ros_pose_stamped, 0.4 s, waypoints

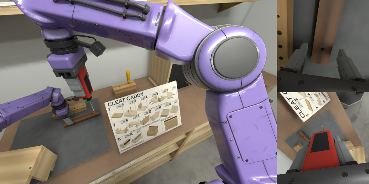R 442 80 423, 0 0 -100, -97 24 0, 46. L 628 291 56, 0 0 -100, -99 -17 0, 63. Base. Head -15 43. Camera 130 -22 656, 70 -20 -68, -27 -96 0
right_pose: {position: {x: 0.4418, y: 0.0801, z: 0.4229}, orientation: {x: -0.616, y: 0.788, z: 0.002, w: 0.001}}
right_gripper: {position: 0.0461}
left_pose: {position: {x: 0.6283, y: 0.2906, z: 0.0564}, orientation: {x: 0.766, y: -0.643, z: 0.000, w: 0.001}}
left_gripper: {position: 0.0633}
base: {forward: 0.0000, left: 0.0000, turn_left: 0.000}
head: {pan: -0.270, tilt: 0.750}

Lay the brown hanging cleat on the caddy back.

right_pose: {position: {x: 0.4419, y: 0.0797, z: 0.4240}, orientation: {x: -0.616, y: 0.788, z: 0.002, w: 0.001}}
right_gripper: {position: 0.0364}
left_pose: {position: {x: 0.6293, y: 0.2883, z: 0.0253}, orientation: {x: 0.766, y: -0.643, z: 0.000, w: 0.000}}
